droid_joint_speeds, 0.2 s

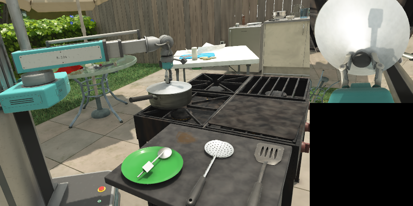R joints -7 50 98 0 -90 35, 674 71 890, 0 -1 -100, -48 -88 1, 41. Torso joints 586. Camera 541 -1125 1219, 4 94 -35, 99 -8 -11

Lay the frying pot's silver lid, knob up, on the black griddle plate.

[0.00, -0.002, -0.002, 0.00, 0.00, 0.00, 0.55, 0.073]
